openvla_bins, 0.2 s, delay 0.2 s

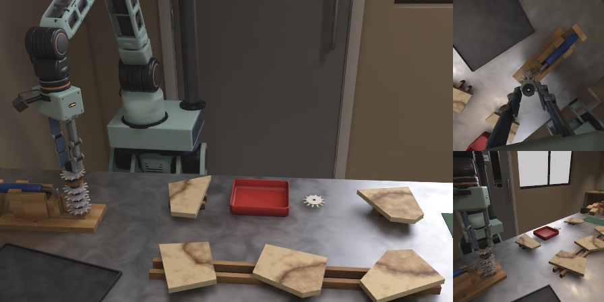R -369 22 1156, 1 88 48, -81 -27 52, 38. Camera 743, -2 -88 -48

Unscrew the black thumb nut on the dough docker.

128 128 128 130 197 167 70
